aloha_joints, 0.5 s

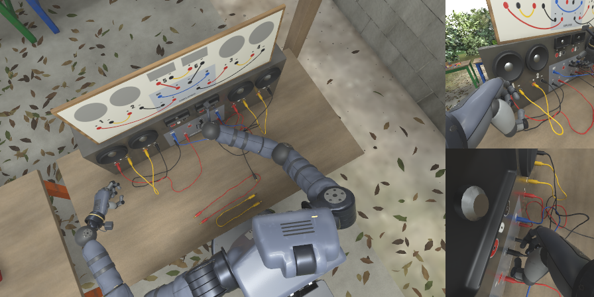R joints 48 5 -51 77 16 -97 155, 636 -20 145, 51 44 -74, -4 -84 -54, 12, tips 18 28 107, 17 67 108, 6 44 74, -10 40 68, -21 39 58. L joints -4 59 9 88 112 -54 -29, 507 419 205, 15 -57 -81, -93 19 -31, 12, tips 17 -28 106, 17 -66 108, 7 -44 74, -10 -40 66, -21 -39 60. Torso joints 805. Base. Camera 171 118 1355, 25 -13 -96, -47 -88 0
[-0.067, 1.037, 0.152, 1.535, 1.960, -0.937, -0.513, 0.12, 0.017, -0.028, 0.106, 0.017, -0.066, 0.108, 0.007, -0.044, 0.074, -0.010, -0.040, 0.066, -0.021, -0.039, 0.060, 0.832, 0.085, -0.891, 1.352, 0.280, -1.688, 2.710, 0.13, 0.018, 0.028, 0.107, 0.017, 0.067, 0.108, 0.006, 0.044, 0.074, -0.010, 0.040, 0.068, -0.021, 0.039, 0.058, 0.805, 0.000, 0.000, 0.000]

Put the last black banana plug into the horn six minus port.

[-0.067, 1.038, 0.153, 1.536, 1.960, -0.938, -0.512, 0.12, 0.017, -0.028, 0.107, 0.017, -0.066, 0.108, 0.007, -0.044, 0.074, -0.010, -0.040, 0.066, -0.021, -0.039, 0.059, 0.778, 0.364, -0.998, 1.744, 0.431, -1.626, 2.266, 0.12, 0.018, 0.028, 0.106, 0.017, 0.066, 0.108, 0.006, 0.043, 0.075, -0.010, 0.040, 0.066, -0.021, 0.039, 0.058, 0.804, 0.000, 0.000, 0.000]
